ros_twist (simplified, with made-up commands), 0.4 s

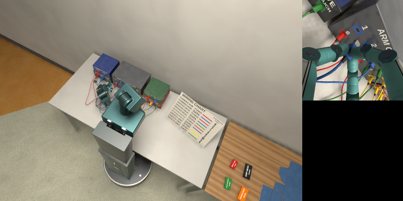R 353 381 959, 83 3 -56, 30 -87 40, 8, tips 0 -16 152, 4 3 147, -14 8 152. Base. Camera -345 -269 2449, 44 16 -88, 47 -88 8

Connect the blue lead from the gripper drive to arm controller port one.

twist: {linear: {x: 0.083, y: -0.001, z: -0.075}, angular: {x: 0.00, y: 0.00, z: -0.02}}
gripper: {position: 0.000}
thumb: {thumb_x: 0.000, thumb_y: 0.000, thumb_z: 0.000}
index: {index_x: 0.000, index_y: 0.000, index_z: 0.000}
middle: {middle_x: 0.000, middle_y: 0.000, middle_z: 0.000}
cmd_vel: {linear: {x: 0.000, y: 0.000}, angular: {z: 0.000}}
